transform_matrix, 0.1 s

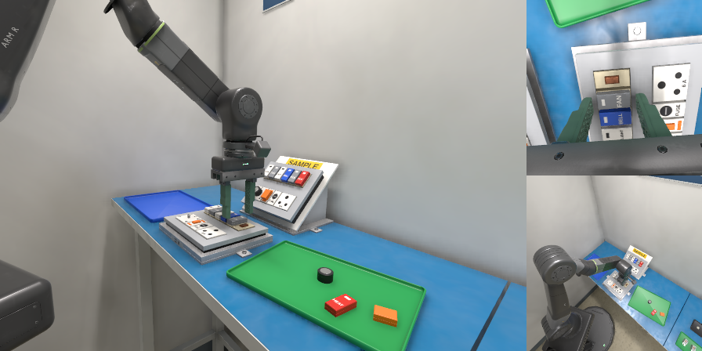R 450 -305 66, 0 0 -100, -90 43 0, 50. Camera -59 -587 248, 90 40 -17, 41 -91 4
matrix: -0.431 -0.902 0.001 0.450 -0.902 0.431 -0.001 -0.305 0.000 -0.001 -1.000 0.066; gripper: 0.050

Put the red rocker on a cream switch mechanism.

matrix: -0.447 -0.894 0.000 0.424 -0.894 0.447 0.000 -0.349 0.000 0.000 -1.000 0.074
